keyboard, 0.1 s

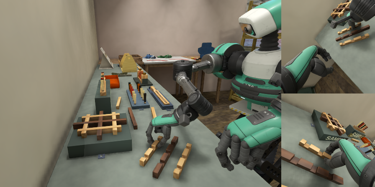R 52 377 546, -18 98 3, -87 -18 47, 12, tips 15 34 124, 23 61 125, 7 61 125, -10 43 55, -22 42 51. L 213 266 309, 0 100 0, 99 0 -14, 27, tips 15 -26 124, 23 -68 126, 6 -67 125, -10 -40 66, -21 -39 60. Base. Camera 396, 0 31 95, 100 1 0

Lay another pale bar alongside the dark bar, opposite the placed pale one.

R> thumb 1 -1 0 index 0 2 0 middle 0 1 -1
